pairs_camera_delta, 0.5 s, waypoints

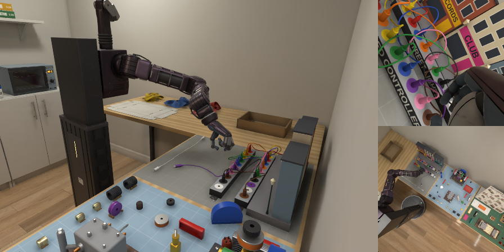R 122 96 869, -9 99 10, 97 11 -24, 9, tips 15 24 91, 14 55 92, 5 37 62, -9 34 55, -18 33 50. Base. Camera 490, 3 -94 -35

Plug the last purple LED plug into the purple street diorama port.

position x=-72 y=+2 z=+26 rotation rx=-12.9 ry=+27.1 rz=+18.5 grip=-1 thumb thumb_x=+0 thumb_y=+0 thumb_z=+0 index index_x=+0 index_y=+0 index_z=+0 middle middle_x=-1 middle_y=+0 middle_z=+0 ring ring_x=+0 ring_y=+0 ring_z=+0 little little_x=+1 little_y=+1 little_z=+0 | base forward=+0 left=+0 turn_left=+0.0
